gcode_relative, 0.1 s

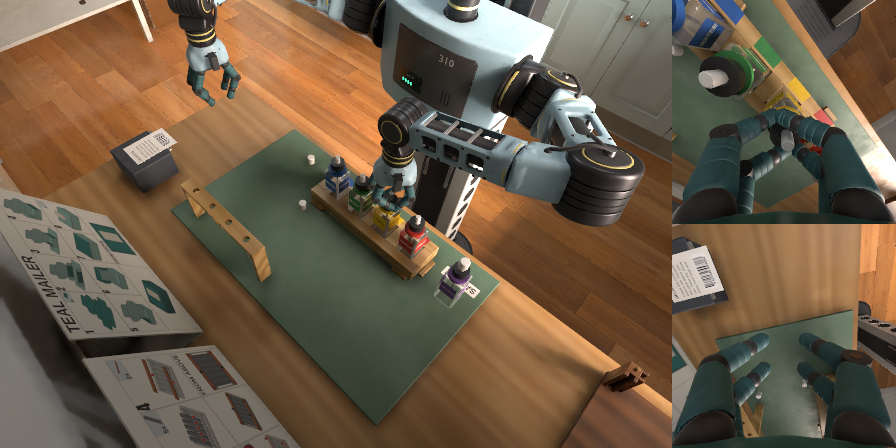R 433 -363 1025, 0 0 -100, -98 21 0, 30, tips 18 -23 131, 19 23 131, -19 23 131, -19 -23 131. L 332 95 944, 0 0 -100, -74 67 0, 0, tips 21 -2 124, 19 -12 130, -19 3 124, -19 10 130. Base. Camera 803 404 1659, -40 -40 -83, -71 70 1

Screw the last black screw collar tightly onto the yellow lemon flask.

T1 G91 G1 X0.0 Y0.0 Z0.0 A0.0 B0.0 C0.0 S30.3
T2 G91 G1 X0.0 Y0.0 Z0.0 A0.0 B0.0 C0.0 S29.2
T2 M100 (thumb) 0.0 3.6 -0.2
T2 M100 (middle) 0.0 -4.0 -0.2
T2 M100 (ring) 0.0 2.8 -0.2
